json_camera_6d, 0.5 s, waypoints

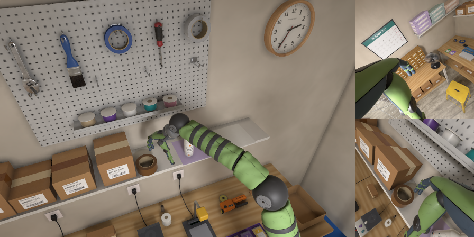R -73 163 1031, 4 80 60, -73 -39 57, 118, tips 15 -28 141, 23 110 144, 6 110 144. L -45 636 69, 3 80 60, 98 -16 15, 118, tips 15 27 141, 23 -110 144, 6 -110 144. Camera 876, -3 -80 -60
{"right": {"position": [-0.073, 0.163, 1.031], "rotation": [-0.687, 0.455, -0.567, -0.726, -0.389, 0.567], "gripper": 0.118, "thumb": [0.015, -0.028, 0.141], "index": [0.023, 0.110, 0.144], "middle": [0.006, 0.110, 0.144]}, "left": {"position": [-0.045, 0.636, 0.069], "rotation": [-0.218, -0.580, 0.785, 0.975, -0.158, 0.154], "gripper": 0.118, "thumb": [0.015, 0.027, 0.141], "index": [0.023, -0.110, 0.144], "middle": [0.006, -0.110, 0.144]}}

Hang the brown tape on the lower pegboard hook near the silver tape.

{"right": {"position": [-0.155, 0.185, 1.093], "rotation": [-0.853, 0.334, -0.401, -0.522, -0.502, 0.690], "gripper": 0.118, "thumb": [0.015, -0.028, 0.141], "index": [0.023, 0.110, 0.144], "middle": [0.006, 0.110, 0.144]}, "left": {"position": [-0.045, 0.635, 0.070], "rotation": [-0.218, -0.581, 0.784, 0.975, -0.158, 0.154], "gripper": 0.118, "thumb": [0.015, 0.027, 0.141], "index": [0.023, -0.110, 0.144], "middle": [0.006, -0.110, 0.144]}}
